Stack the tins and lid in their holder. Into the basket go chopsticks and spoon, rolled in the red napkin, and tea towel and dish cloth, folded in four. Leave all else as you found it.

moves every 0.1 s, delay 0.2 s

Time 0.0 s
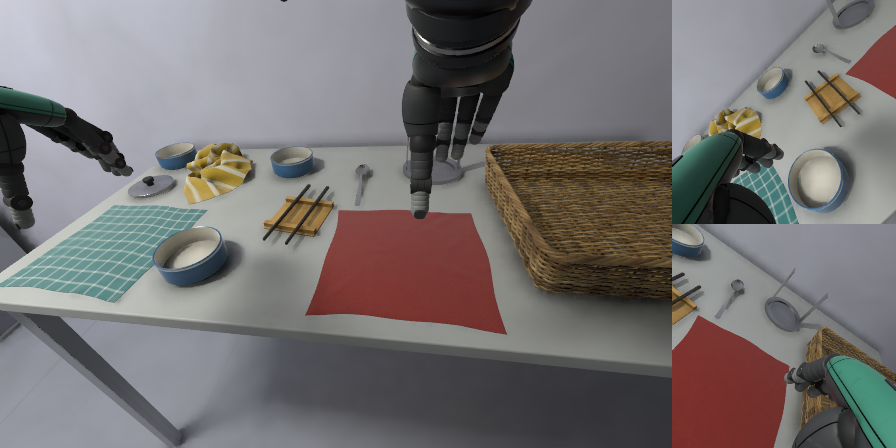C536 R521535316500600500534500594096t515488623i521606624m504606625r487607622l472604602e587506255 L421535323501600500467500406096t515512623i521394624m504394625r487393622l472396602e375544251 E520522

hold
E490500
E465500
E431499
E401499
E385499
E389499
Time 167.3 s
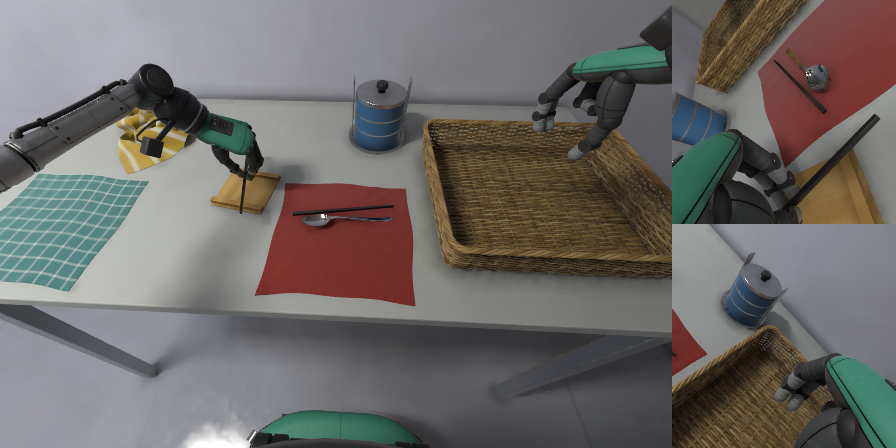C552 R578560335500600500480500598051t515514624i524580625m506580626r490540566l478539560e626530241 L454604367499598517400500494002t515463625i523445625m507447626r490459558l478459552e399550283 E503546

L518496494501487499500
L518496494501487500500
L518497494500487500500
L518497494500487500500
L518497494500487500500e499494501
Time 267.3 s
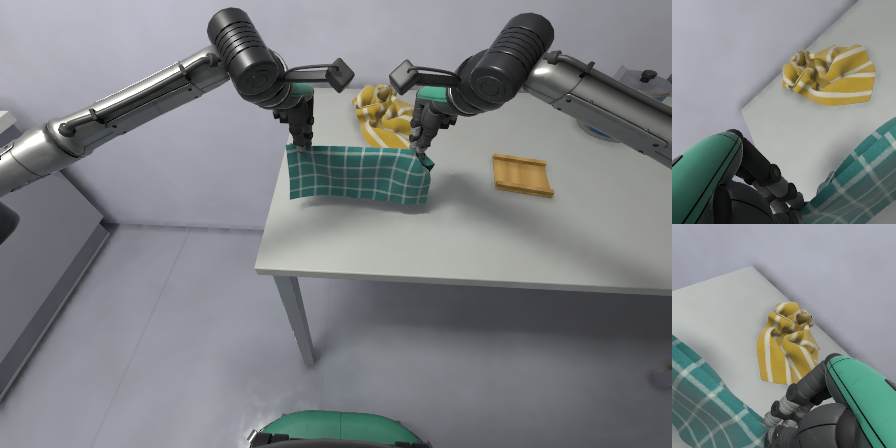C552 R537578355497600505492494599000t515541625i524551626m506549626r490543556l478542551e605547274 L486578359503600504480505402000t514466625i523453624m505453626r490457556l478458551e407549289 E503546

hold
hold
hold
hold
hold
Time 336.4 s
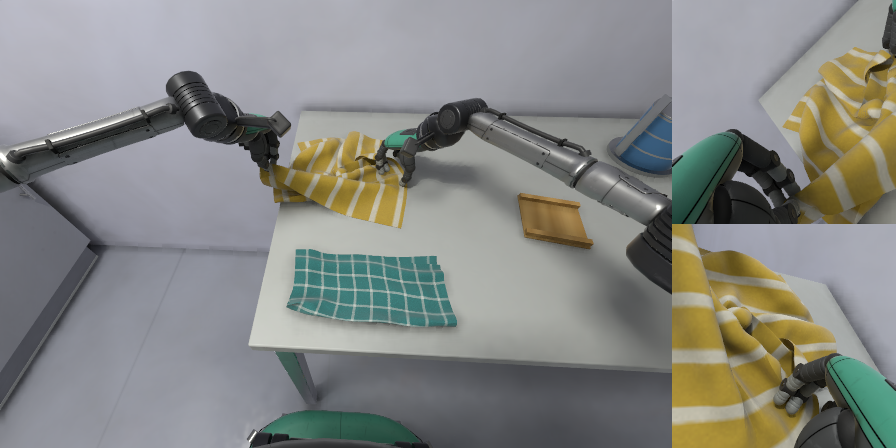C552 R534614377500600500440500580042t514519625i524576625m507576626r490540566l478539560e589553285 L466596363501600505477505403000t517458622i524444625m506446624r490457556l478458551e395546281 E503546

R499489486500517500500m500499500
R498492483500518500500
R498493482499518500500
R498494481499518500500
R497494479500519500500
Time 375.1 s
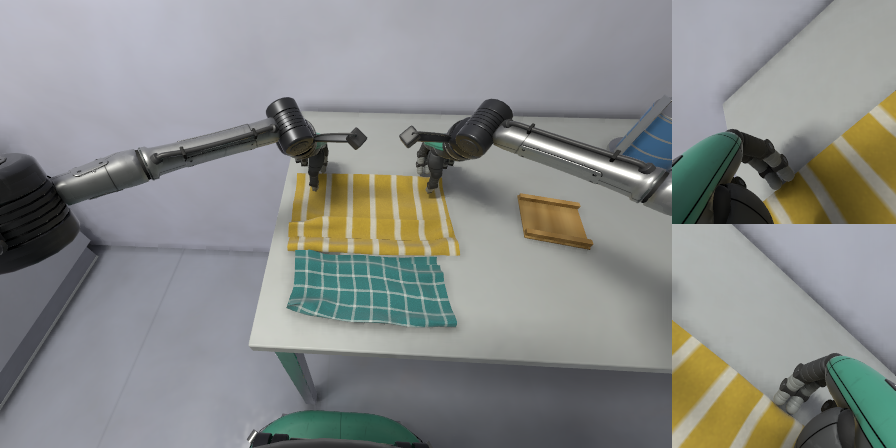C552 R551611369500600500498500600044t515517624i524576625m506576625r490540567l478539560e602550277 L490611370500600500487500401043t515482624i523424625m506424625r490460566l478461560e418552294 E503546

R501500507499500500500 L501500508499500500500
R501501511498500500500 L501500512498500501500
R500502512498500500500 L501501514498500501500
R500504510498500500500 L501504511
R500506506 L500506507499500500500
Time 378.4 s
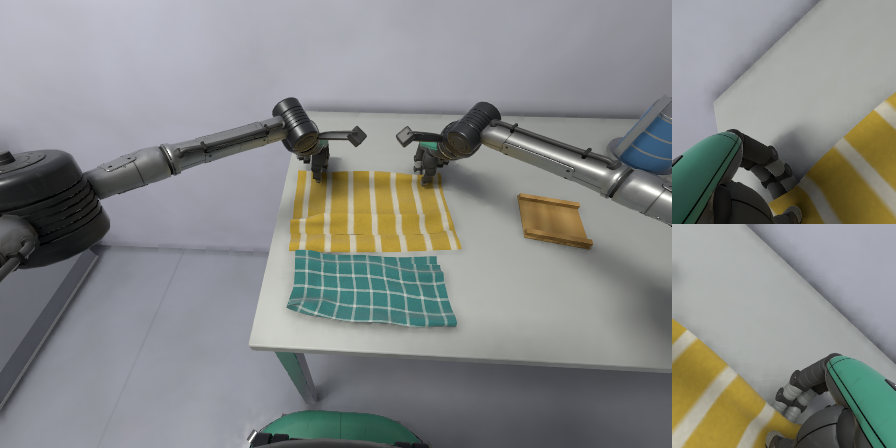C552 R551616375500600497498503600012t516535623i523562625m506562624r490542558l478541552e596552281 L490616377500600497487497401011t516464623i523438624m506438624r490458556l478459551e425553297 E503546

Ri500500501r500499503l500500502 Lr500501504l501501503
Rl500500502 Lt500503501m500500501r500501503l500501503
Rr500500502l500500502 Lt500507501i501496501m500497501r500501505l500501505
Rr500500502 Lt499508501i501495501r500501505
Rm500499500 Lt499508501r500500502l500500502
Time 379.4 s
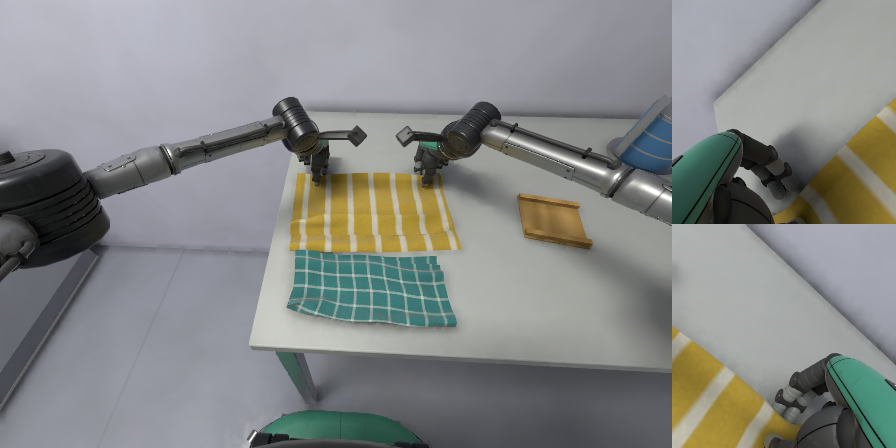C552 R551616375500600497498503600012t516535624i523561625m506561625r490540564l479540558e596552281 L490616377500600497487497401019t515471625i524437625m506437625r490460566l479461559e425553297 E503546

Ri499493498r500500497l501501498 Lt500495500i500505500m500505500
Rm499494498r500500497l500500498 Lt500495500i500505500m500505500
Rt502514495i499492497l500500498 Lt500494500i500505500m500505500
Rr500501497l500500498 Lt500494500i500505500m500505500
Rl500501498 Lt500494500i500506500m500506500
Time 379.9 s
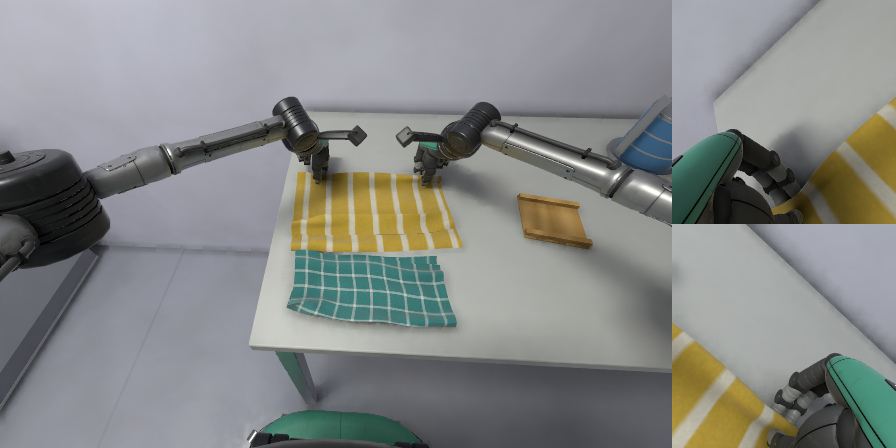C552 R551617375500600497498503600006t515538623i524560625m506559624r490540560l479540555e596552281 L490616377500600496487496401005t515465625i524444626m506445626r490460566l479461560e425553297 E503546

Rl500501498 Lt501492499i500506499m500506499
Rr499501498l500501498 Lt501495499m500502499
Lt501487496i498505498m499506497r500500499l500500499
Rr499501499l500501499 Lt502480493i497508497m499509495r500500497l500500497
Rr500501499 Lt502476491i496510496m499511494l501500497
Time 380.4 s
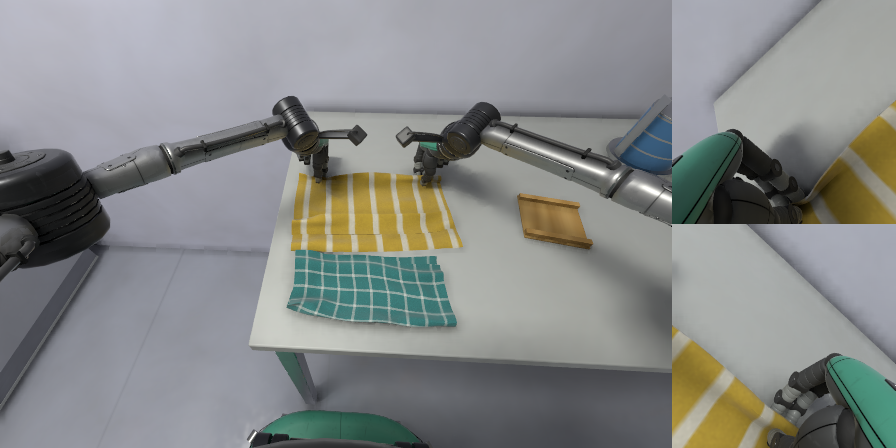C552 R551617375500600497498503600006t515538623i524559625m506559624r490542556l478541551e596552281 L490616377500600497487497401000t515462626i525449626m507449626r490460566l479461559e425553297 E503546

Lr500500497
Lr500500497l501499498
Ll501500498
L499502500i498511496r500500497l500500498
Lr500500497l500500498
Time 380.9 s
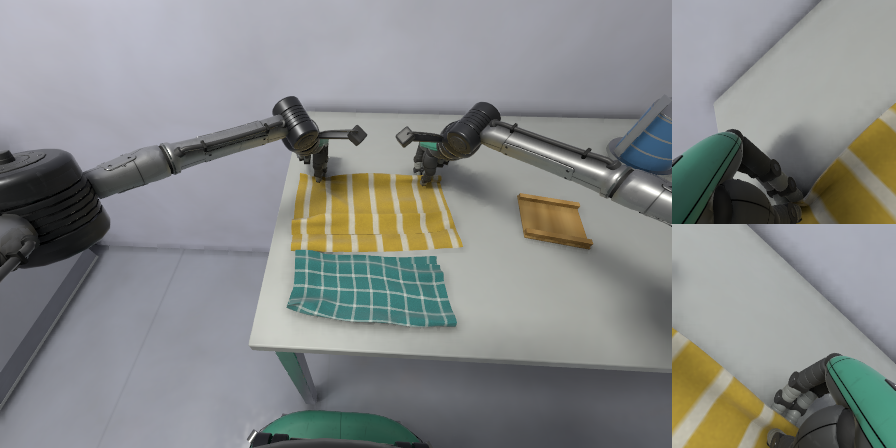C552 R551617375500600497498503600006t515538623i524559625m506559624r490543556l478542551e596552281 L490616377500600497487497401000t515461625i523449626m509449626r491460561l479460555e425553297 E503546

Lt502477491l500500498
R500500500 Lm496511494r499499498l500499498
Lt501476491
Lm498512494l500499499
Lr500499499l500499499
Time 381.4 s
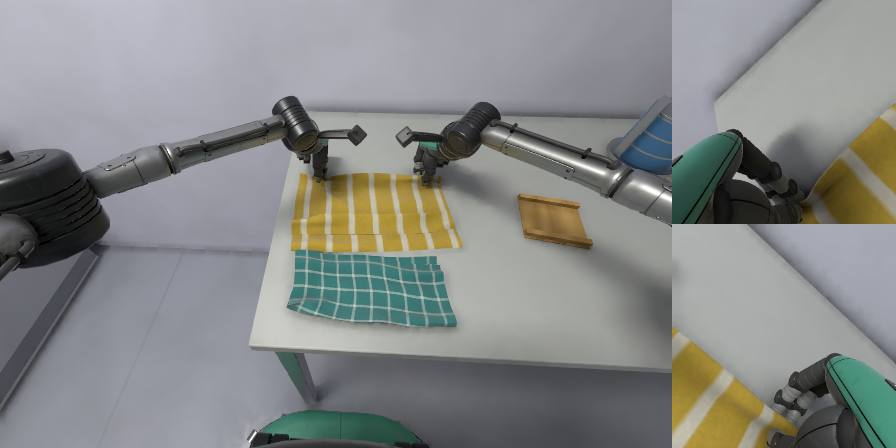C552 R551617374500600497498503600006t515538623i524559625m506559624r490543556l478542551e596552281 L490616377500600497487497401000t516461626i525450626m504451625r490459558l479460552e425553297 E503546

hold
Lt501476491r500499499l500499499
Lr500498499
hold
R501498500e501496501 L500500500t501475491i496511496
R501495500e502494501 L500497499
R500491500 L500493499
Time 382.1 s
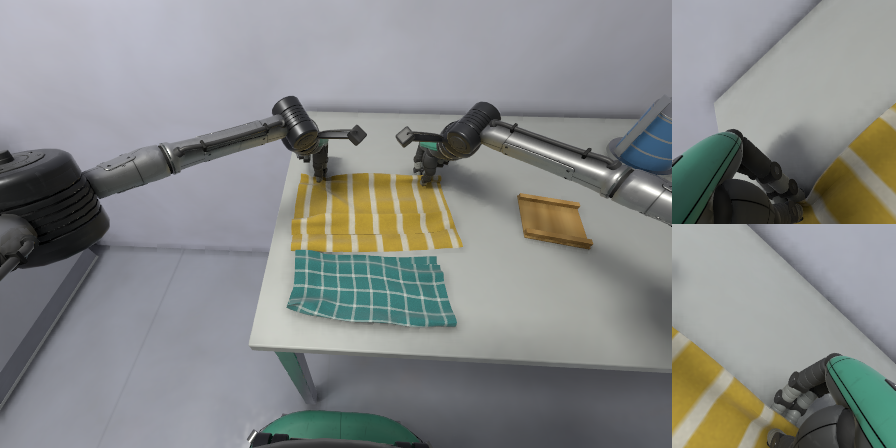C552 R551616374500600497498503600006t515538623i524559625m506559624r490543556l478542551e596552281 L490616377500600497487497401000t517461626i525450626m508451626r490457556l478458551e425553297 E503546

R500488499 L499488499m497511494
R500486499 L499485499
R500485498 L500484499
R500488499 L500488499
R500492500 L500492499
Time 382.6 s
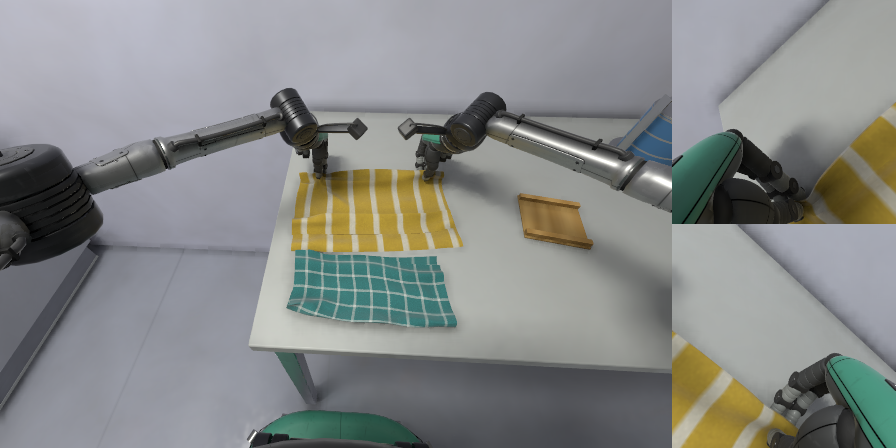C552 R551611374500600497498503600006t515538623i524559625m506559624r490543556l478542551e597549280 L490611377500600497487497401000t517460626i526449626m508451626r490457556l478458551e424551297 E503546

R500496500 L500496500
hold
hold
hold
R500494498501500500500 L500494498501500500500
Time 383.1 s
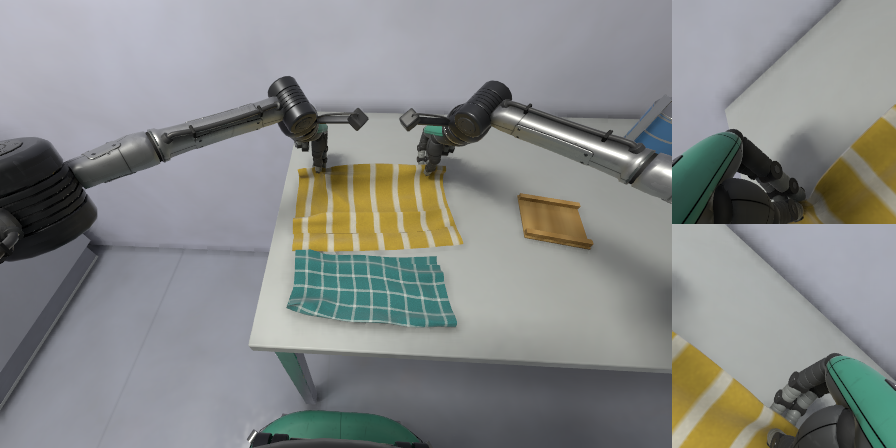C552 R551608374500600497498503600006t515538623i524559625m506559624r490543556l478542551e598548280 L490608376500600497487497401000t517460626i526449626m508451626r490457556l478458551e423550297 E503546

R500488496502500500500 L500488497502500500500
R500481495503500500500 L499482495503499499500
R499477494504500500500 L499478493504499499500
R500474493505500500500 L500475493505500500500
R500474491505500500500 L500474492505500500500
R500474491505500501500 L500474491505500499500e488489498
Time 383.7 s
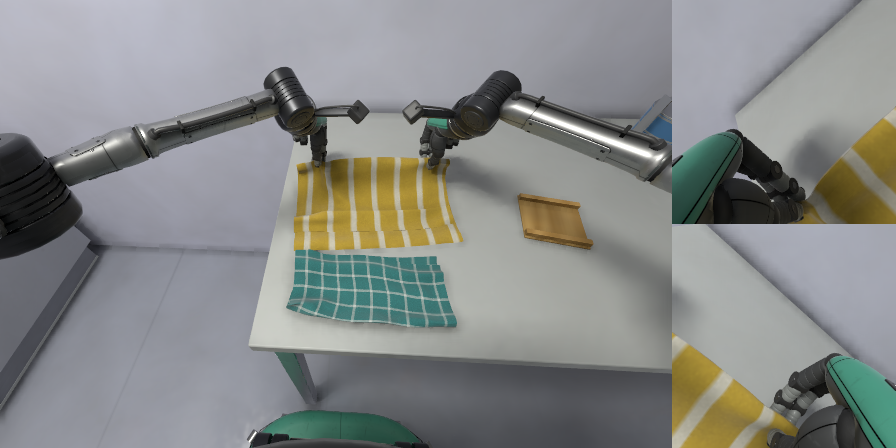C552 R551600372500600502498498600006t515538623i524559625m506559624r490543556l478542551e602546277 L490599374500600502488502401000t517460626i526449626m508451626r490457556l478458551e418547296 E503546

R500474491504500500500e511491492 L499475491505500499500
R499475489504500500500e510489493 L499475490504501499500
R499476488504500500500 L499475488504501499500
R500477486504500500500 L499476486504500500500
R499477484505500500500 L500478484504500500500
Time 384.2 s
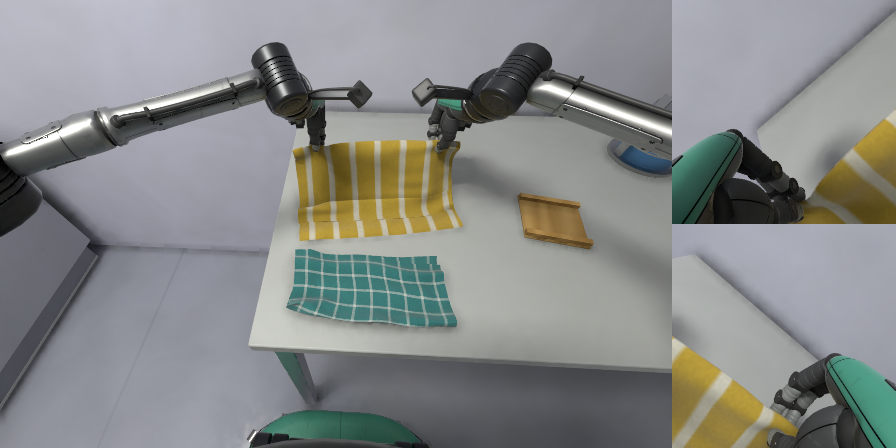C552 R551586367500599511499489599006t515538623i524559625m506559624r490543556l478542551e608541273 L490586370502599511487511401000t517460626i526449626m508451626r490457556l478458551e412542294 E503546

R499477483505500500500 L500478483504500499500
R499477483504500500500 L499477483505500500500
R499478483504500500500 L499477483504500500500
R499478483504499500500 L499478483504500500500
R500477484504499501500 L499477484504500499500
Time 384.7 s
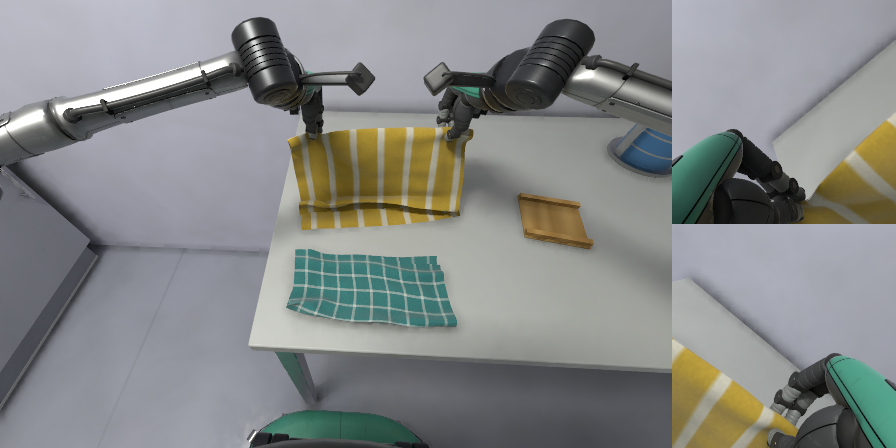C552 R550573359500598520499480598006t515538623i524559625m506559624r490543556l478542551e614538267 L489573361502598520488520403000t517460626i526449626m508451626r490457556l478458551e407539292 E503546

R500477485503500501500 L499476485504500499500e494489497
R499476486503500500500 L500476486503500500500
R499476486503500500500 L499477487503500500500
R500479488503500500500 L499479488503500500500
R500482490502500500500 L500482490502500500500
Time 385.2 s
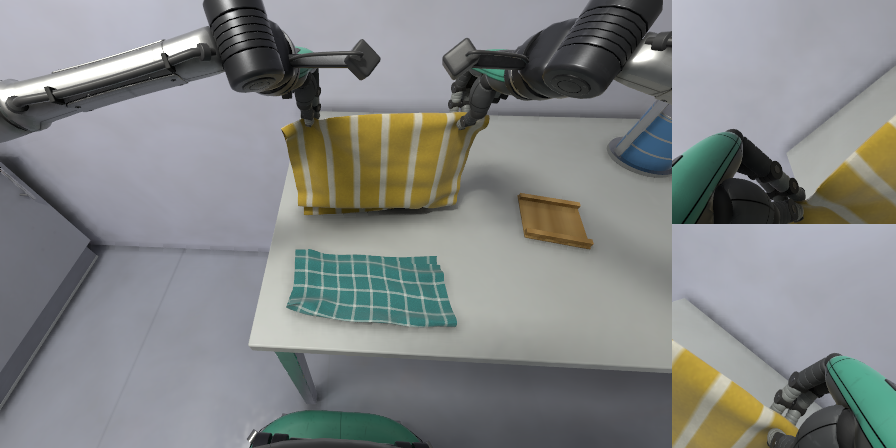C552 R550561351500596527498473596006t515538623i524559625m506559624r490543556l478542551e618535262 L489561353503596527488527405000t517460626i526450626m508451626r490457556l478458551e403535290 E503546

R500487493501500500500e502492497 L500486493501500500500
R500490495501500500500 L500490495501500500500
L500495497
R500498499
hold
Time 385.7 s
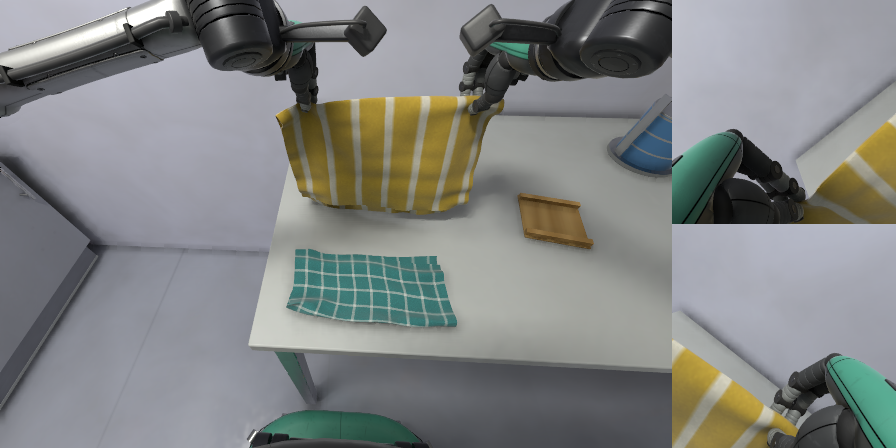C552 R550553347499595531498469595006t515538623i524559625m506559624r490543556l478542551e619532260 L489553349504595531488531406000t517460626i526450626m508451626r490457556l478458551e402533289 E503546

hold
hold
hold
hold
hold
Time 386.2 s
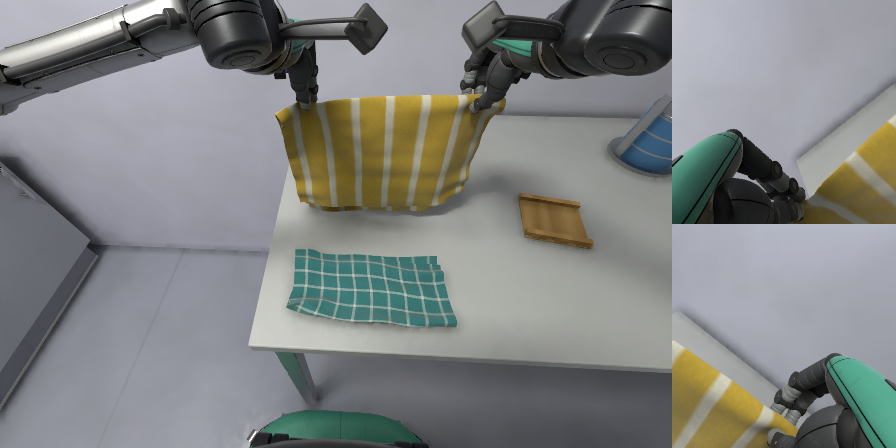C552 R550553347499595531498469595006t515538623i524559625m506559624r490543556l478542551e619532260 L489553349504595531488531406000t517460626i526450626m508451626r490457556l478458551e402533289 E503546

hold
hold
hold
hold
hold
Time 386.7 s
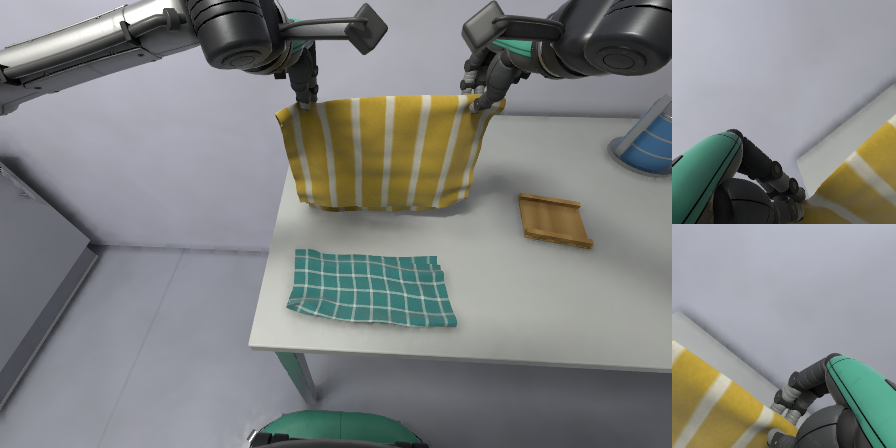C552 R550553347499595531498469595006t515538623i524559625m506559624r490543556l478542551e619532260 L489553349504595531488531406000t517460626i526450626m508451626r490457556l478458551e402533289 E503546

hold
hold
hold
hold
hold
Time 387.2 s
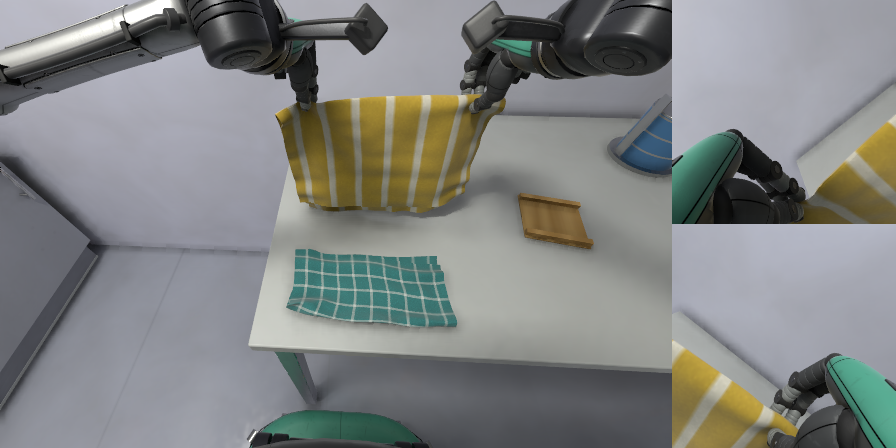C552 R550553347499595531498469595006t515538623i524559625m506559624r490543556l478542551e619532260 L489553349504595531488531406000t517460626i526450626m508451626r490457556l478458551e402533289 E503546

hold
hold
hold
hold
hold
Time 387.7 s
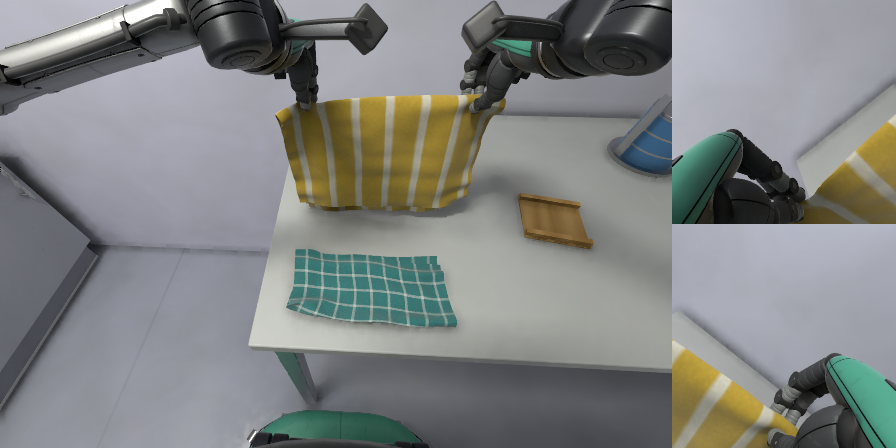C552 R550553347499595531498469595006t515538623i524559625m506559624r490543556l478542551e619532260 L489553349504595531488531406000t517460626i526450626m508451626r490457556l478458551e402533289 E503546

hold
hold
hold
R499500494 L499499495
R498500488499500500500 L498498489499500500500
R497500483498500500500 L497498483497500500500
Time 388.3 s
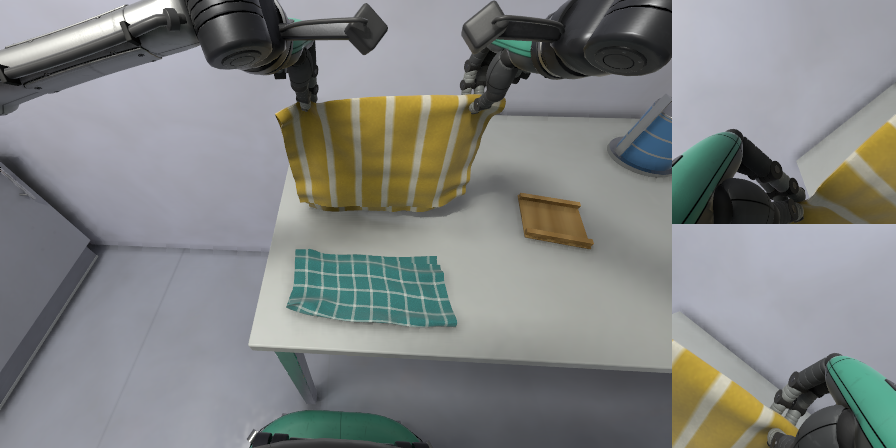C552 R550553346499595531498469595006t515538623i524559625m506559624r490543556l478542551e619532259 L489553349504595531488531406000t517460626i526450626m508451626r490457556l478458551e402533289 E503546

R496500479497500500500 L496498479497500500500
R496500476496500500500 L496498477497500500500e493495495
R496500475496500500500 L497498476496500501500
R496501478497500500500 L497498478497500501500
R497501481497500499500 L497499481497500500500
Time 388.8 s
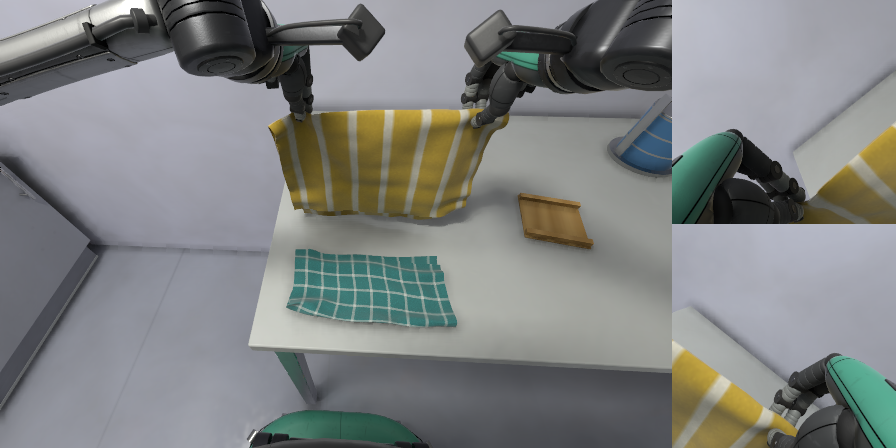C552 R548554336499596526498474596006t515538623i524559625m506559624r490543556l478542551e621531256 L487553339504596526488527404000t517460626i526450626m508451626r490457556l478458551e399531287 E503546

R497501486 L498499486
R498500490498500500500 L498499491498500501500
hold
hold
L500500500
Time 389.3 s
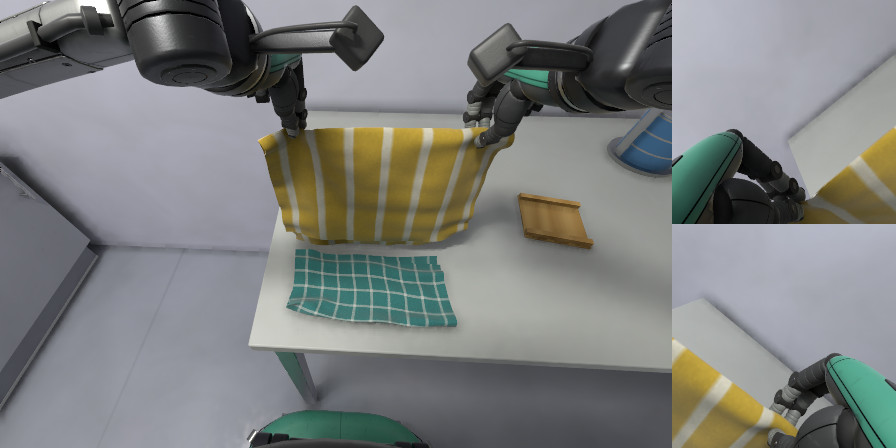C552 R546554328500597522498478597006t515538623i524559625m506559624r490543556l478542551e622531255 L486552331503597523488523403000t517460626i526450626m508451626r490457556l478458551e398531286 E503546

hold
R500499499
hold
R500500500
R500504503 L500503502
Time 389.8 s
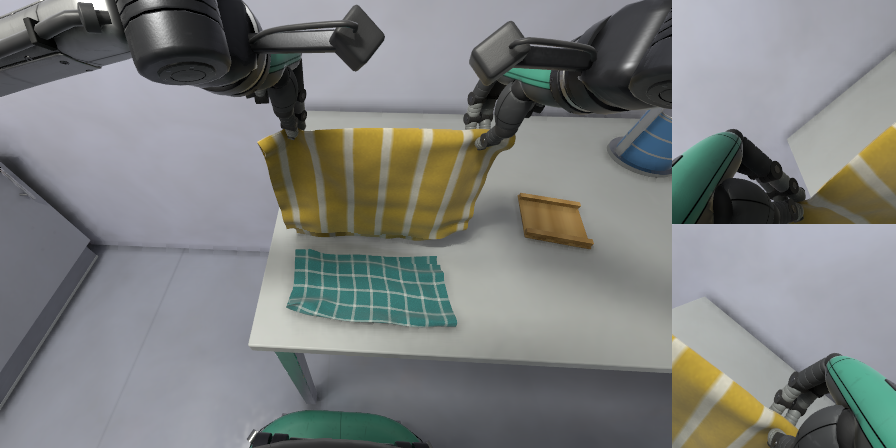C552 R546554327500598522498478598006t515538623i524559625m506559624r490543556l478542551e622531255 L486552331503597522488522403000t517460626i526449626m508451626r490457556l478458551e398531286 E503546

R500509505 L500508505
R500512510 L501513510
R501514515501500500500 L501515515501500500500
R501515519502500500500 L501514519502500500500
R501513522503500500500 L501512522502500499500
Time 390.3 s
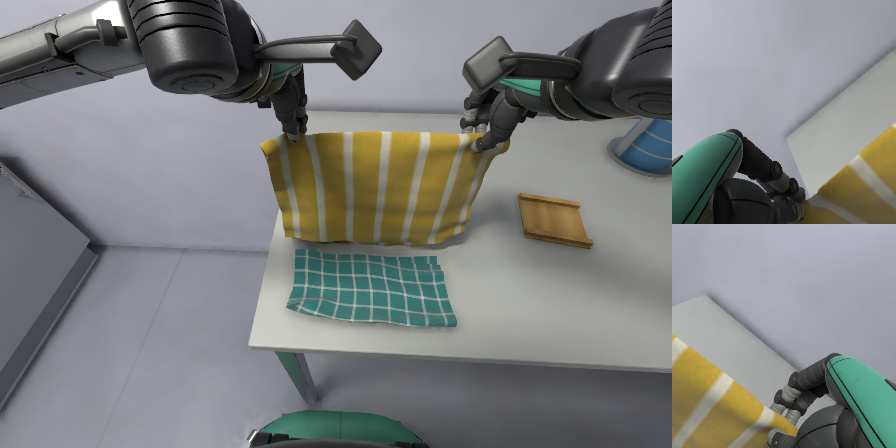C552 R546558331500597522498478597006t515538623i524559625m506559624r490543556l478542551e621533256 L486556334502597522488522403000t517460626i526450626m508451626r490457556l478458551e398533286 E503546

R501513523 L501512523502500499500
R501513522502500500500e496503507 L501514522502500500500e502504502
R501514521502500500500 L501515521502500500500
R501516519502500500500 L501516520502500500500
R500516516 L500516517
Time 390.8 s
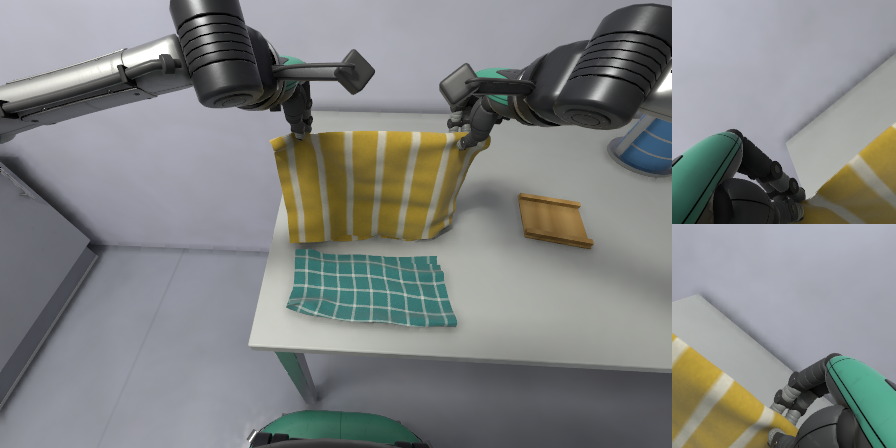C552 R547566343500597525498475597006t515539623i524559625m506559624r490543556l478542551e619535260 L487564346503597525488525404000t517460626i526450626m508451626r490457556l478458551e400536287 E503546

R501513514 L500514515
R501510511 L501510511501500499500
R500508507501500500500 L501508507
R500504503 L500505504501500500500
hold
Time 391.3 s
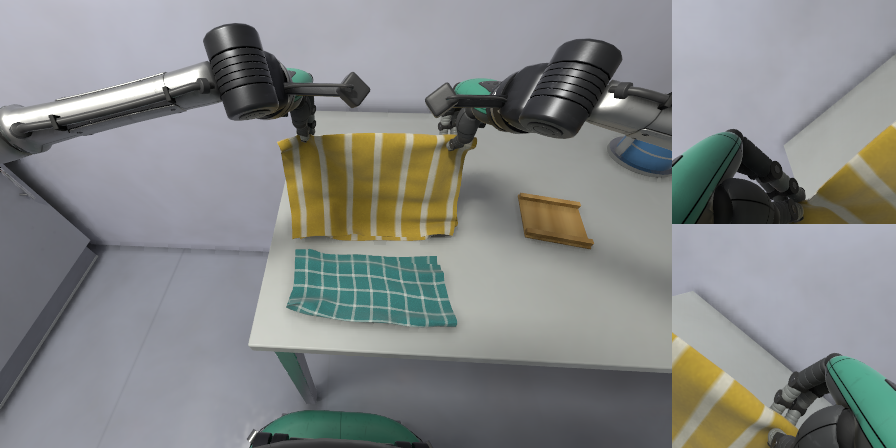C552 R548573350500596526498474596006t515539623i524559625m506559624r490543556l478542551e616538263 L487571354504596526488527404000t517460626i526450626m508451626r490457556l478458551e402540288 E503546

hold
hold
hold
hold
R499499500
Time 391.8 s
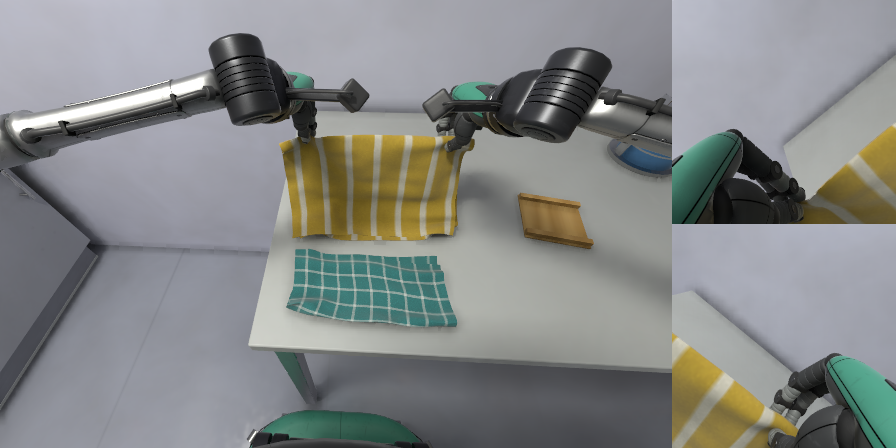C552 R548574351500596527498473596006t515539623i524559625m506559624r490543556l478542551e616539263 L487572355503596527488527405000t517460626i526450626m508451626r490457556l478458551e402540288 E503546

hold
hold
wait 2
R499492497 L499492496
R498484493 L497484492
R496476488 L496476488
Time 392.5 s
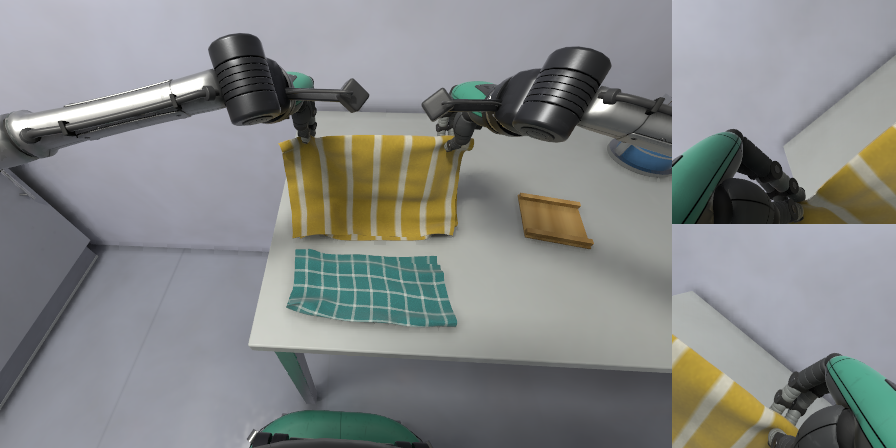C552 R547572351500596527498473596006t514539623i524559625m506559624r490543556l478542551e616538263 L487571354503596527488527405000t517460626i526450626m508451626r490457556l478458551e401540288 E503546

R494472485499500500500 L495472485499500500500e494487497
R493470483 L493469482e491483495
R492470481498500500500 L491469480498500500500
R489472479498500500500 L488472478
R485474477498500500500m500494498 L485475478498500500500
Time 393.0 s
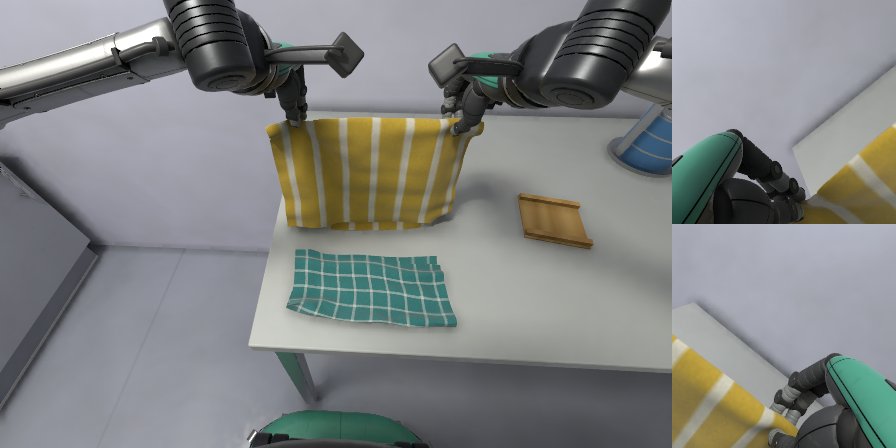C552 R544558343500597526498474597006t514539623i524559625m506559624r490543556l478542551e617534263 L483557346503596526488526404000t517460626i526450626m508451626r490457556l478458551e398533286 E503546

R484479478498500500500e495488508 L485479479497500501500
R486483481498500500500 L487482481
R490488486498500500500 L490487486
R493491490i498492498 L492491490499500500500
R497495495 L496496495
